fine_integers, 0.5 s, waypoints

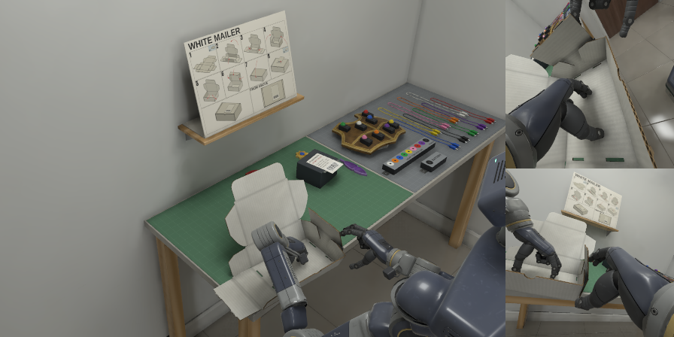R 448 -10 846, 69 28 -66, 72 -23 66, 84, tips 15 -2 124, 23 98 125, 7 96 126, -10 40 66, -22 39 60. L 541 126 779, 2 -1 -100, -22 98 -1, 78, tips 15 0 124, 24 -93 125, 6 -94 125, -10 -40 66, -21 -39 60. Base. Camera -263 921 1952, 64 -51 -58, -62 -78 1
44807,-969,84629,19752,17501,11225,8360,1464,-198,12426,2341,9753,12466,667,9571,12559,-992,4005,6593,-2153,3908,5982,54139,12613,77861,-3436,31028,-116,7841,1481,-25,12429,2401,-9340,12548,608,-9393,12502,-984,-3992,6584,-2091,-3934,5961,0,0,0

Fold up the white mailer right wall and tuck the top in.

48961,-686,84509,20189,16812,11630,8214,1465,-282,12426,2438,9547,12562,668,9555,12558,-997,3932,6525,-2174,3904,5950,53958,12668,76224,-3462,31192,-261,6318,1588,-1025,12509,2383,-9341,12545,668,-9238,12652,-988,-3990,6583,-2139,-3939,5885,-5,-1,0
